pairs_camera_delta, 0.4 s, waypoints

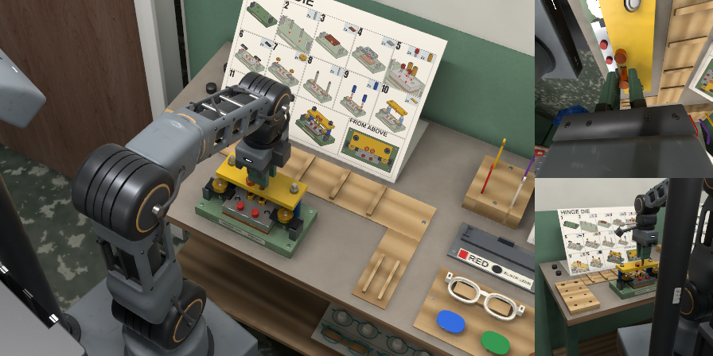R -9 -9 1295, -1 62 78, 49 -68 54, 16. Base. Camera 1152, 1 -62 -78

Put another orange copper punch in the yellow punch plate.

position x=+0 y=+6 z=+6 grip=-16 | base forward=+0 left=+0 turn_left=+0.0
